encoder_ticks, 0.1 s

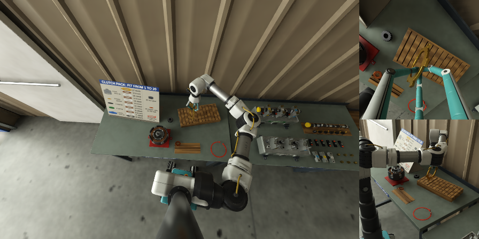R joints 84 19 -84 74 -97 93 -57, 581 6 184, 0 -1 -100, 35 -94 1, 0, tips 0 -3 198, 4 3 199, -4 3 199. Torso joints 462. Base. Camera 42 8 1115, 41 9 -91, 20 -98 0
3007,2267,1095,2885,942,3102,1403,0,0,-3,198,4,3,199,-4,3,199,462,0,0,2048

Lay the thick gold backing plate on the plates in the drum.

3005,2338,1101,3059,956,3120,1504,32,0,16,189,-22,-13,184,22,-13,184,462,0,0,2048
